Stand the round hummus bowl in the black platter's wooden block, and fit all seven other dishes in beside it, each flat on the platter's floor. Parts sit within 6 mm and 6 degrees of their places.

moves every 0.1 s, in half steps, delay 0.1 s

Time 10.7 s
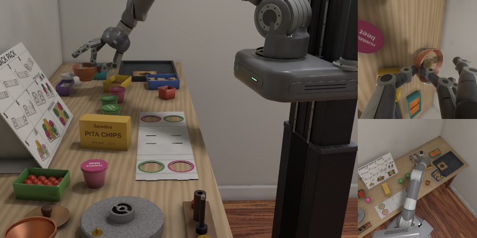C520 R420594664442582503419442504000t500488675i530595676m500509678r470595676e508480598

R566496580500518503500
R566498580500518503500
R564498579500518503500
R564498579502520501500
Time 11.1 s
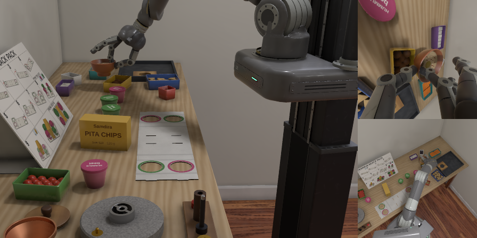C520 R434595682443581511420442515000t500488675i530595676m500509678r470595676e514481605

R566498580502520501500
R566496580500518503500
R566498580500518503500
R564500579503518503500
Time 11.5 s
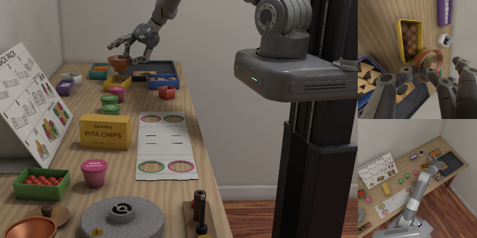C520 R448595700444581519424441527000t500488675i530595676m500509678r470595676e519485611

R564502579503518503500
R563502578502518501500
R556506570502516501500
R545510558503514503500
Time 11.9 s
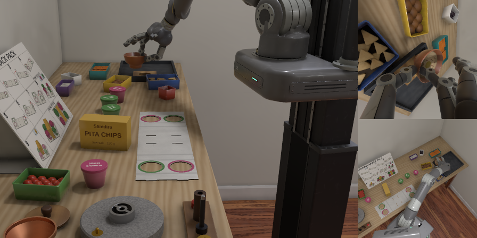C520 R462595718447580527428441537000t500488675i530595676m500509678r470595676e524491617

R533514539503510503500
R522514524502506501500
R509508511
R503502503
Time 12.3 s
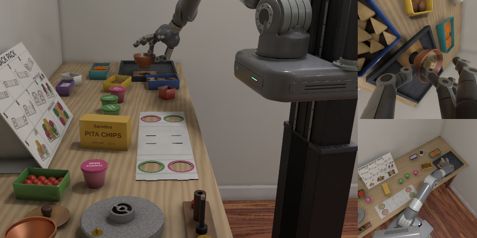C520 R470599728449580531432440542000t500488675i530595676m500509678r470595676e527497621

hold
hold
hold
R500508497502500501500
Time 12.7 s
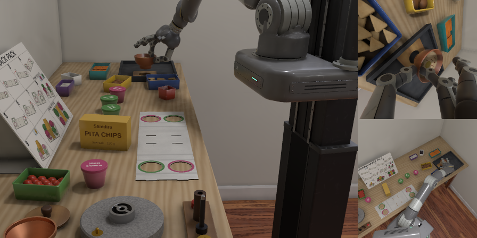C520 R470599728449580532432440542000t500488675i530595676m500509678r470595676e527498621

R500520497502500504500e497510503
R500526497e497514503
R501524498e500514506
R501526498e503516508
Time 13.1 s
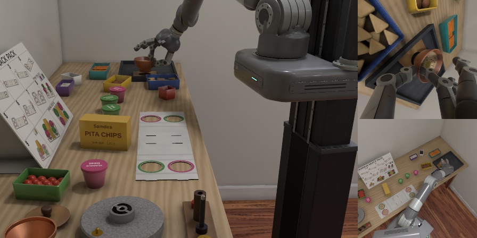C520 R470604728448579532433439541000t500488675i530595676m500509678r470595676e527500622

R501526498e506516508
R500518500e503512505
R501512498e500508503
R501504498e502502501
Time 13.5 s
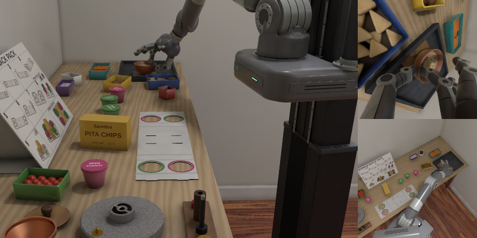C520 R470609728448579532433439541000t500488675i530595676m500509678r470595676e527504623

Re502500501
hold
hold
Rt500511495m500480491
R501496498t500501500m500499500
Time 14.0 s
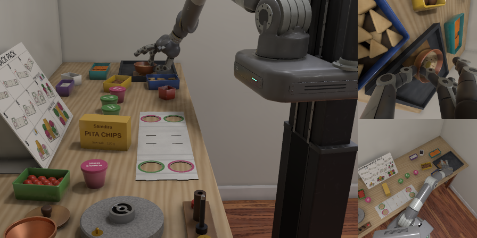C520 R470609728448579532433439541000t500488675i530595676m500509678r470595676e527504623

Rt500498500m500501500
R500496500t500497500m500502499
Rt500496500m500502499
Rt500493500i500509496m500507499r500509496
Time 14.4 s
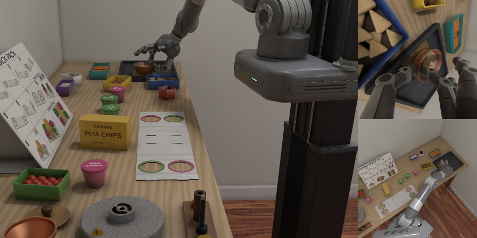C520 R470609728447579532433438541004t500485675i530595676m500512678r470595676e527504623

R501500498t500493500i500517491r500517491
Rt500496500i500517490m500504500r500517490
R501496498i500516489r500516489
R501480498i500514489r500514489
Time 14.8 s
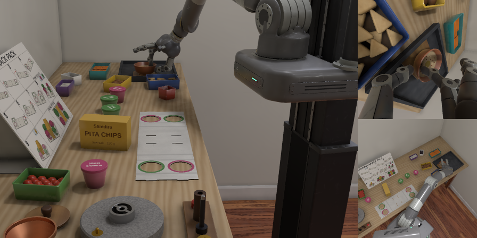C520 R470609728447579532433438541016t500479675i530611667m500518678r470611667e527504623

R502462494i500511492r500511492
R500450482500494500500i500507495r500507495
R495450466498488499500
R486462440498478496500
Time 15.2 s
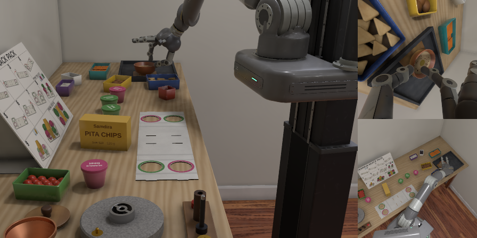C520 R470600725446579531432438539016t500479675i530625657m500518678r470625657e528497621

R475478413498468496500i500500499r500500499
R470492403498464496500
R469498402497462497500i500503497r500503497
R466502402495462496500i500503497r500503497
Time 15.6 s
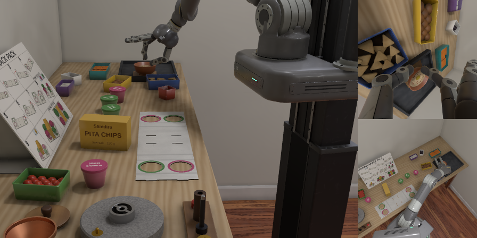C520 R465596706443580518423440522016t500479675i530620661m500518678r470620661e529486616

R466500402497462495500i500503497r500503497
R464500401498462496500i500503497r500503497
R463500402498462496500i500503497r500503497
R463502402498462496500i500503497r500503497
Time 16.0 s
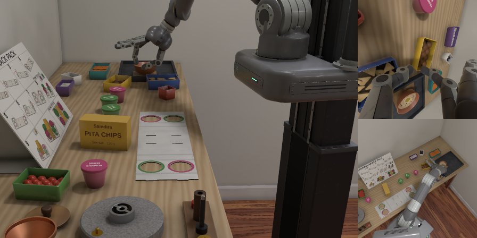C520 R458596684443582501418443500016t500479675i530619662m500518678r470619662e528480612

R460500402498464496500
R459500404498464496500i500503497r500503497
R459500404498462496500i500503497r500503497
R459502404500462494500
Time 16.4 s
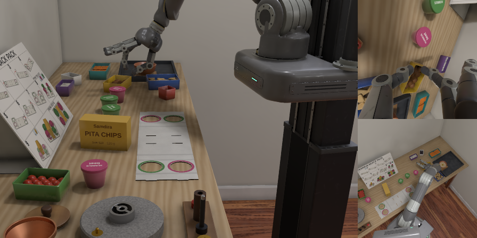C520 R448596660448584484420446474016t500479675i530617664m500518678r470617664e523475606

R457500402500462494500
R456498404500464497500i500506495r500506495
R457500405500464497500i500506495r500506495e465496473
R460502405501464496500
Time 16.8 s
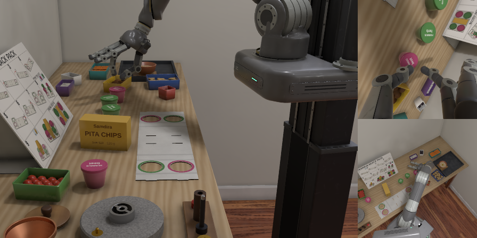C520 R440596642455585473428448455016t500479675i530617664m500518678r470617664e519474602

R459500404501464496500i500505496r500505496
R459500404501464496500i500505496r500505496
R460500405503464497500i500505496r500505496
R460500402503464497500i500504496r500504496
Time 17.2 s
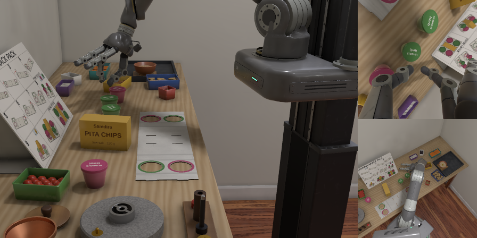C520 R431596620467587464441451436016t500479675i530622660m500518678r470622660e511473596

R463498402503464497500
R463500402501462498500i500503497r500503497
R464500401501464498500i500505496r500505496
R466500402504464498500
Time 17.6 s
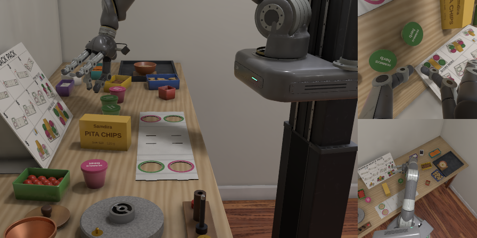C520 R423597598479588458461453421016t500479675i530621660m500518678r470621660e504473588

R467498398504464498500i500503497r500503497
R470500397504464498500e462510452
R473500400503466500500e464510453
R475500397501476498500e474502454
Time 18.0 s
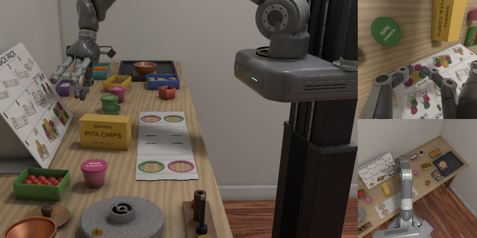C520 R417597576492590457484456412016t500479675i530625656m500518678r470625656e497475579

R478498397500488500500e480496453
R482500395
R485500395
R489500393500500500500
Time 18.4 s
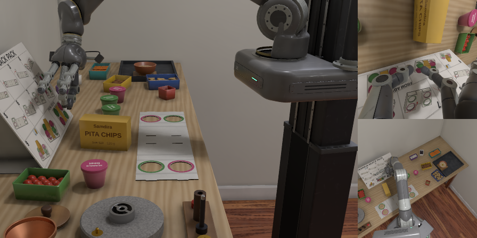C520 R412597553496590456492456411016t500479675i530625656m500518678r470625656e492474569

R494498394
R496498394
R499500394
R505500393
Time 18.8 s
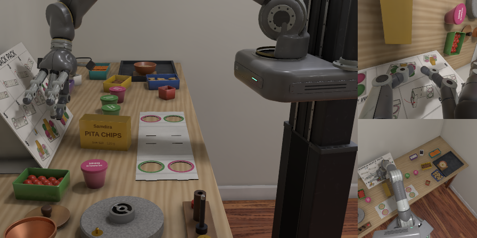C520 R411597530496590457492456410016t500479675i530625656m500518678r470625656e490472558

R508500396
R513500395
R516502395e500490445
R521506396
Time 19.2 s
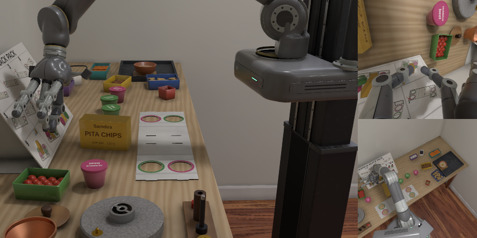C520 R413597506496590456492456410016t500479675i530625656m500518678r470625656e489470548

R522508398
R523512412
R522516429
R515522452
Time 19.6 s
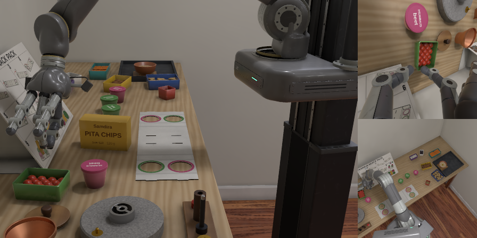C520 R418599485496590457492456410016t500479675i530625656m500518678r470625656e489469537

R509524471
R505516488
R503504497
hold
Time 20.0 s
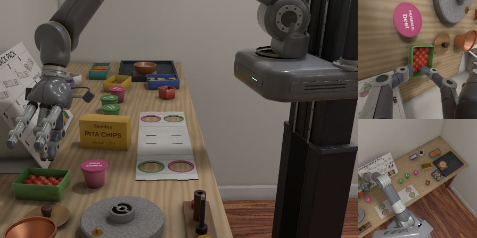C520 R420603480496590457492456410016t500479675i530625656m500518678r470625656e488471533

hold
R500520500
R498538499
R498544499
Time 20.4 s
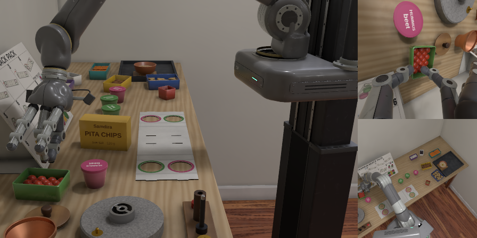C520 R420606480496590457492456410016t500479675i530625656m500518678r470625656e487472533

R500538500t500503500m500496500
R502526501t500504500m500495500
R500514500m500495500
R500506500t500504501m500495500
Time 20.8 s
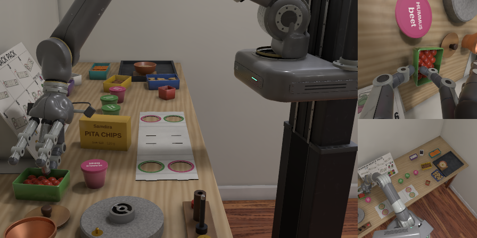C520 R420613479496590456492456411010t500482675i530625656m500515678r470625656e484477534

Rt500504501m500495500
Rt500504500m500495500
Rt500505500m500498500
Rt500505498i500499501m500492497r500499501
Rt500514493i500493506m500478488r500493506
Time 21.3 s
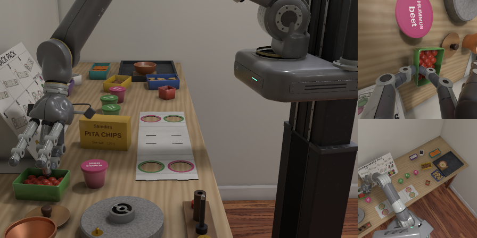C520 R420614479496590456492456410002t500486676i530625656m500511679r470625656e484478534

R500496500t500522488m500465479
R500488500t500524487i500493506m500463477r500493506
R500474500i500492506r500492506
R500454500i500492506r500492506
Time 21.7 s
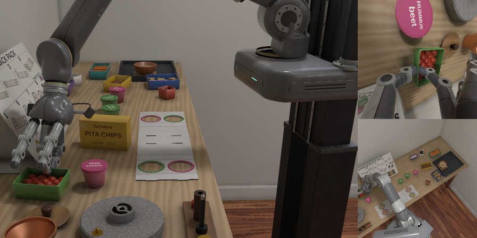C520 R420613479496590457492456410000t500488675i530619662m500509678r470619662e484477534

R499432502i500492506r500492506
R503412505i500492505r500492505e539446494
R505402515498504499500i500492505r500492505
R513414543498510499500i500493504r500493504
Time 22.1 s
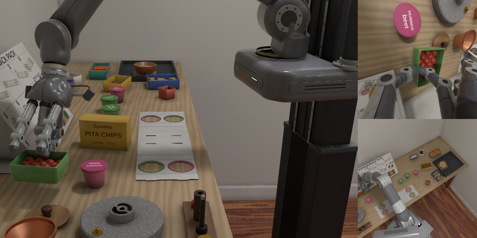C520 R420600480496590457492457410000t500488675i530609669m500509678r470609669e490469533

R520436575500516500500i500493504r500493504
R526458596498522499500
R527470600498524499500
R529476601498524499500i500497501r500497501
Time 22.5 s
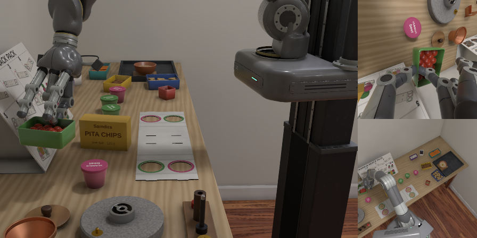C520 R424585494490590457481456412000t500488675i530601674m500509678r470601674e501456539

R529476601498522499500
R530476603500522500500i500497501r500497501
R529476601500524500500i500497501r500497501
R529476601498524499500
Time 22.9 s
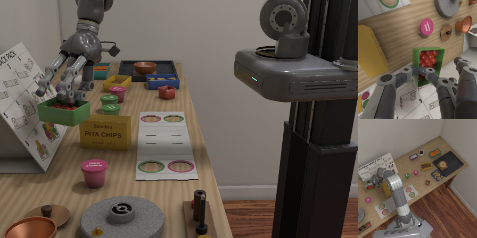C520 R430580517483590460466456417000t500488675i530597675m500509678r470597675e512448548

R528476603498524499500
R528476603500524500500
R529476601500522500500
R530476600500522500500
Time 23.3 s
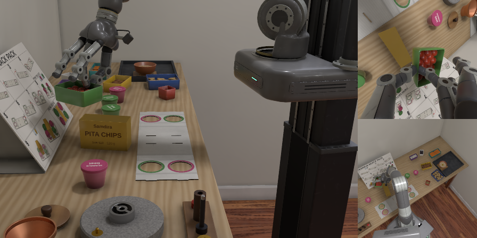C520 R436575540475590463451456425000t500488675i530595676m500509678r470595676e522443553

R529476601499524502500
R528476603499524502500
R529476601500524500500
R527476600500524500500
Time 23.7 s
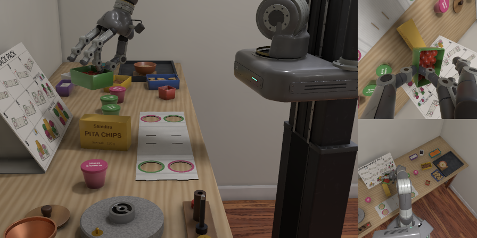C520 R442570562469589468439455435000t500488675i530595676m500509678r470595676e530440557

R527478597498522499500
R523480586500520500500
R518484565500516500500
R509490532
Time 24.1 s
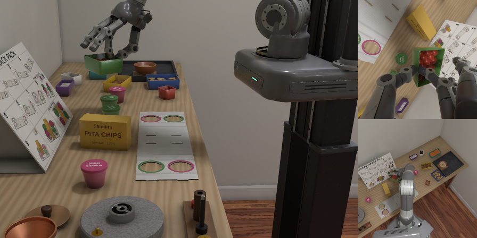C520 R448565583464589473428455447000t500488675i530595676m500509678r470595676e535439560

hold
hold
R500498500
hold
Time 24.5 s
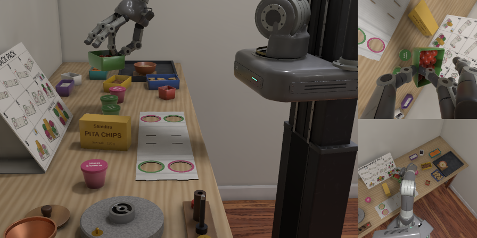C520 R449564587463589474426455449000t500488675i530595676m500509678r470595676e535439560

B500500502
B500500508
B500500516
B500500525
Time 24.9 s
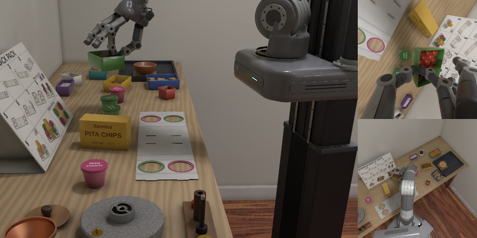C520 R448564586464589474427455449000t500488675i530595676m500509678r470595676e535439560

R500498497 B500500534
B500500541
B500500548
B500500555
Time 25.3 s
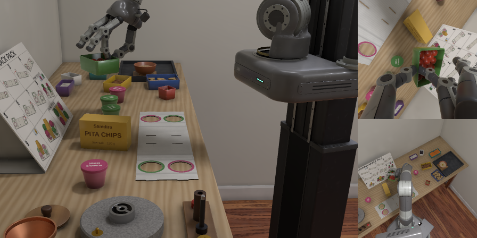C520 R445564573466589471432455442000t500488675i530595676m500509678r470595676e533439555

R501498498 B500500561
B500500567
B500500572
B500500575
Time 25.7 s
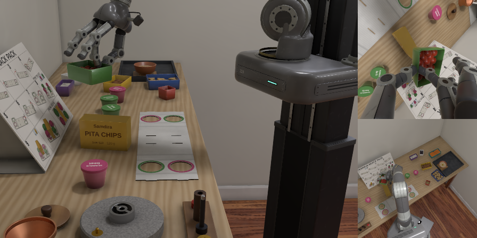C520 R441565547472589465444455430000t500488675i530595676m500509678r470595676e532439546

R500496500499500502500 B500500577
B500500580
R501498498 B500500582
B500500581
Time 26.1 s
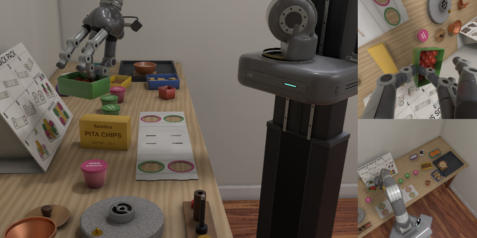C520 R444564514481589459462455419000t500488675i530595676m500509678r470595676e532439534

B500500581
B500500579
B500500577
R500498500499500502500 B500500573
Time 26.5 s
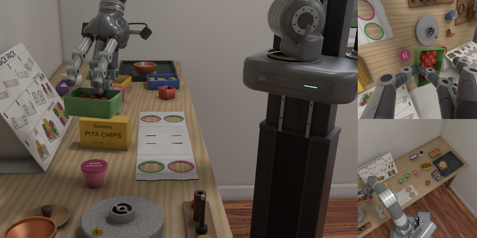C520 R455564481492589456483455412000t500488675i530595676m500509678r470595676e535439522

B500500569
R500496503 B500500563
B500500558
B500500552
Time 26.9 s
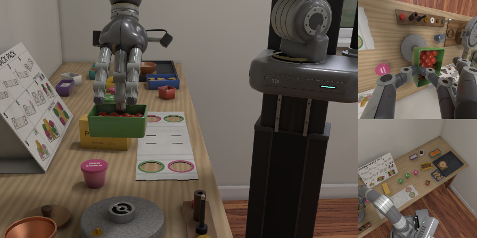C520 R470564455501589455502455411000t500488675i530595676m500509678r470595676e540439513

B500500545
R499498502 B500500537
B500500529
B500500520
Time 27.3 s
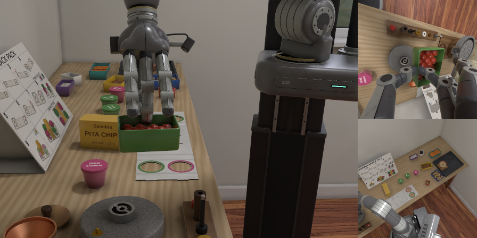C520 R483564441507589455515455412000t500488675i530595676m500509678r470595676e545439508

R499498502 B500500512
B499500504
R499498502 B494500500
Rt500522489m500463477 B486500499
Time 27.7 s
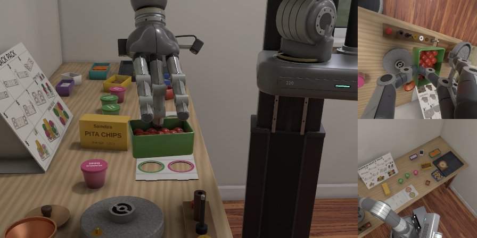C520 R488564437509589456519455413000t500488675i530595676m500509678r470595676e546439506

B477500500
B468500500
B460500499
B453500499
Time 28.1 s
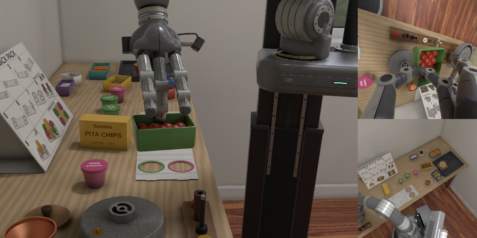C520 R489565446509589456519455413000t500488675i530595676m500509678r470595676e547439516

B446500499
B441500500
B437500500
B434500500
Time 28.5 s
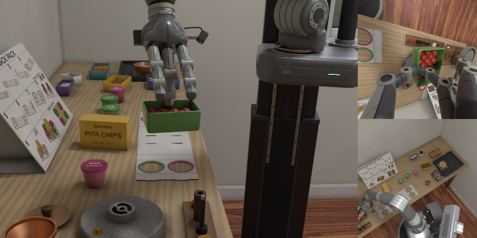C520 R493564469509589456518455413000t500488675i530595676m500509678r470595676e551439538

B432500500
B431500500
B431500499
B432500499
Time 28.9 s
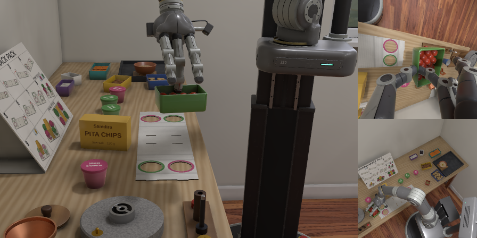C520 R497564499509589456518455413000t500488675i530595676m500509678r470595676e556439568

B436500500
B440500500
B445500500
B451500499
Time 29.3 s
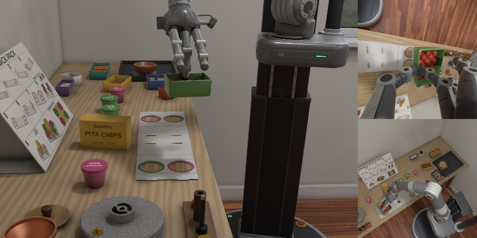C520 R502564527509589456518455413000t500488675i530595676m500509678r470595676e561439596

B458500499
B466500500
B474500500
B483500500
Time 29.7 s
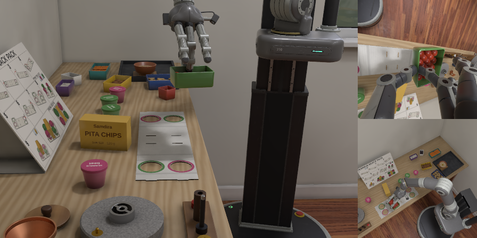C520 R505564546509589455518455413000t500488675i530595676m500509678r470595676e564439615

B492500500
B498500497
B500500488
B500500476
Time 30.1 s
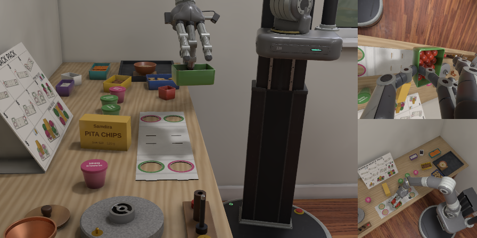C520 R506564551509589455518455413000t500488675i530595676m500509678r470595676e564439620

R498498506500502500500 B500500465
B501500455
R500498500498500499500 B501500446
R500498500 B500500438
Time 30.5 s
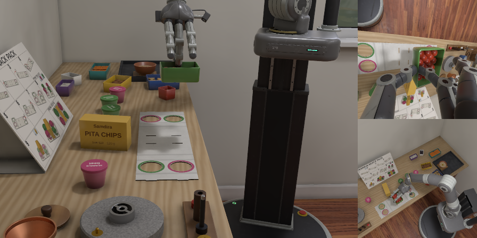C520 R495564561504589455508455411000t500488675i530595676m500509678r470595676e561439623

B500500432
R499496504 B500500427
B500500424
B500500423
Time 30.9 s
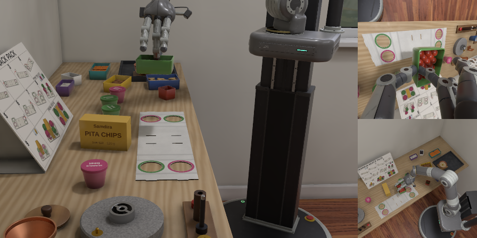C520 R478564584495589455490455411000t500488675i530595676m500509678r470595676e555439632

B500500423
B500500424
B500500428
B500500433
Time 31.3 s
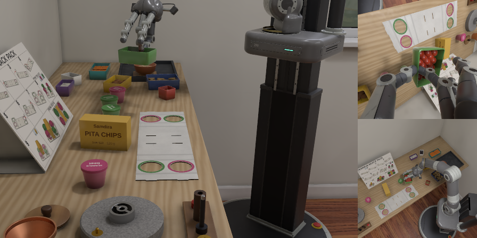C520 R465564615485589457470455416000t500488675i530595676m500509678r470595676e551439643

B500500441
R501498498 B500500449
B500500457
B500500467
